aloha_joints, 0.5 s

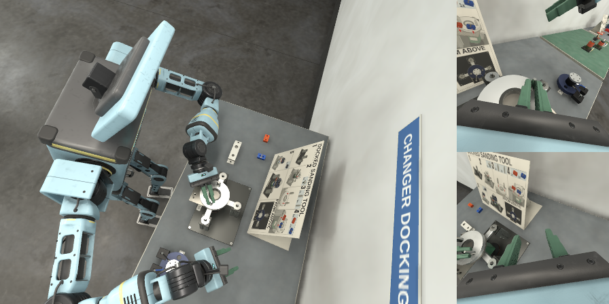R joints 105 83 -74 109 -83 54 -4, 529 -393 261, 62 37 -69, 50 -86 -1, 50. L joints 89 10 -82 111 -150 50 49, 434 -187 185, 42 -79 -44, -88 -47 2, 10. Torso joints 458. Base. Camera 461 -457 1154, 2 45 -89, 99 12 8
[1.560, 0.182, -1.439, 1.935, -2.623, 0.875, 0.854, 0.09, 1.832, 1.448, -1.294, 1.910, -1.457, 0.940, -0.076, 0.46, 0.458, 0.000, 0.000, 0.000]

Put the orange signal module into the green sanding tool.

[1.569, 0.184, -1.437, 1.938, -2.605, 0.881, 0.852, 0.23, 1.832, 1.448, -1.294, 1.910, -1.457, 0.940, -0.076, 0.46, 0.458, 0.000, 0.000, 0.000]
